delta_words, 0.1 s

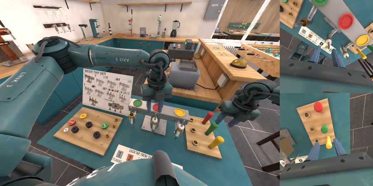R 412 406 254, 0 100 0, 96 0 -29, 46. L 63 318 263, 2 99 -14, 99 0 16, 37. Base. Head 11 40. Camera 592, 0 64 77, 100 0 0

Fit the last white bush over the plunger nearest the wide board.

R right 0 L left 34 up 25 away 3 tipaway 1 ccw 2 B500500500
